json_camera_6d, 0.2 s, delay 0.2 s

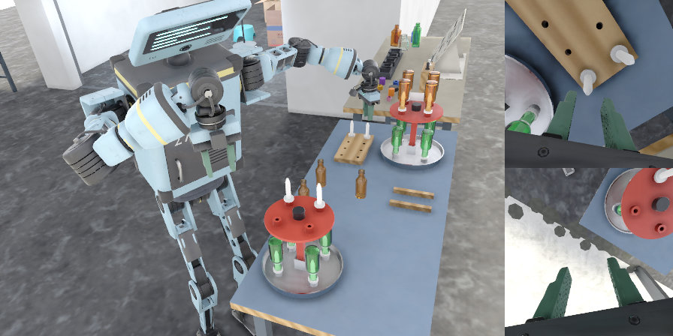R -75 1 1012, 12 84 53, 94 -27 22, 46. L 505 -229 1853, 11 83 54, -24 -51 83, 32. Base. Camera 995, -11 -83 -54
{"right": {"position": [-0.075, 0.001, 1.012], "rotation": [-0.328, -0.474, 0.817, 0.938, -0.269, 0.220], "gripper": 0.046}, "left": {"position": [0.505, -0.229, 1.853], "rotation": [-0.966, 0.220, -0.139, -0.235, -0.508, 0.829], "gripper": 0.032}, "base": [0.000, 0.000, 0.000]}

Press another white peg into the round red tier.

{"right": {"position": [-0.075, 0.001, 1.012], "rotation": [-0.328, -0.474, 0.817, 0.938, -0.269, 0.220], "gripper": 0.046}, "left": {"position": [0.507, -0.210, 1.864], "rotation": [-0.965, 0.221, -0.139, -0.236, -0.508, 0.828], "gripper": 0.032}, "base": [0.000, 0.000, 0.000]}
